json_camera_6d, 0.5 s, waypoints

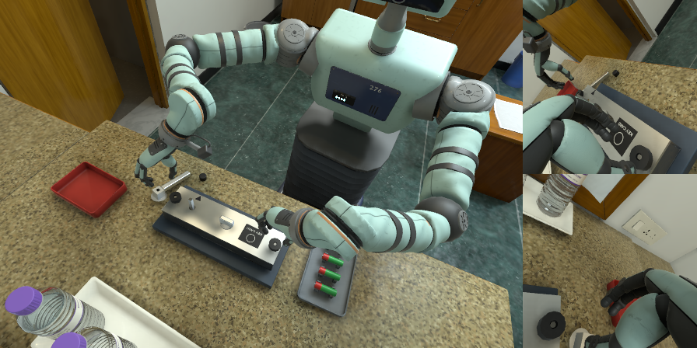R -233 10 640, -9 60 79, -92 26 -30, 34, tips 12 16 104, 20 63 105, 5 63 105. L 32 126 571, -8 61 78, 78 53 -33, 34, tips 13 -16 105, 20 -63 105, 5 -63 105. Base. Camera 646, 8 -61 -79
{"right": {"position": [-0.233, 0.010, 0.640], "rotation": [0.387, 0.754, -0.531, -0.918, 0.261, -0.299], "gripper": 0.034, "thumb": [0.012, 0.016, 0.104], "index": [0.020, 0.063, 0.105], "middle": [0.005, 0.063, 0.105]}, "left": {"position": [0.032, 0.126, 0.571], "rotation": [0.622, -0.584, 0.522, 0.779, 0.531, -0.334], "gripper": 0.034, "thumb": [0.013, -0.016, 0.105], "index": [0.020, -0.063, 0.105], "middle": [0.005, -0.063, 0.105]}, "base": [0.000, 0.000, 0.000]}

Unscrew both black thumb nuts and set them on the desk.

{"right": {"position": [-0.208, 0.024, 0.627], "rotation": [-0.270, 0.753, -0.600, -0.960, -0.257, 0.110], "gripper": 0.034, "thumb": [0.013, 0.016, 0.104], "index": [0.020, 0.063, 0.105], "middle": [0.005, 0.063, 0.105]}, "left": {"position": [0.032, 0.126, 0.570], "rotation": [0.622, -0.584, 0.522, 0.779, 0.531, -0.334], "gripper": 0.034, "thumb": [0.013, -0.016, 0.105], "index": [0.020, -0.063, 0.105], "middle": [0.005, -0.063, 0.105]}, "base": [0.000, 0.000, 0.000]}
